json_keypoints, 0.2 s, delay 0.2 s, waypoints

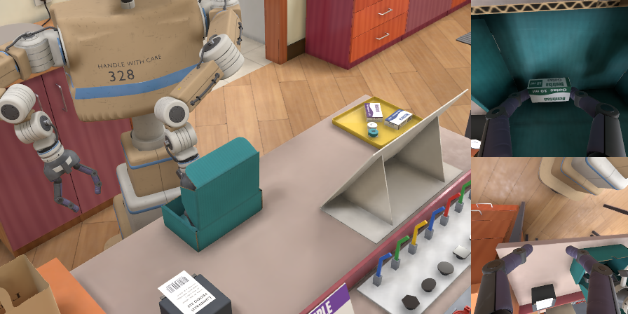R 365 -246 916, 15 30 -94, -39 89 23, 54, tips 0 -36 146, 0 35 147. L 491 52 843, 36 14 -92, -37 93 0, 59, tips 0 39 146, 0 -37 147. Base. Camera 1546 -215 1846, -76 25 -60, 35 94 -5
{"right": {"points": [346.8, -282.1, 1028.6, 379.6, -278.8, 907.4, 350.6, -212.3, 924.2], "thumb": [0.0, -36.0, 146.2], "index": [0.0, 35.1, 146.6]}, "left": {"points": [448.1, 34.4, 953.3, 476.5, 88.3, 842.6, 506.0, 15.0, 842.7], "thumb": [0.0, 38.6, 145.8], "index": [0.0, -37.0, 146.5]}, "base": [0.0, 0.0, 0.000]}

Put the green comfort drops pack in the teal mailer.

{"right": {"points": [344.8, -282.2, 1028.3, 378.6, -279.2, 907.4, 350.3, -212.5, 924.0], "thumb": [0.0, -35.8, 146.2], "index": [0.0, 35.1, 147.2]}, "left": {"points": [448.4, 36.0, 935.6, 480.3, 83.3, 825.1, 504.5, 23.0, 825.4], "thumb": [0.0, 27.3, 144.0], "index": [0.0, -21.0, 143.5]}}
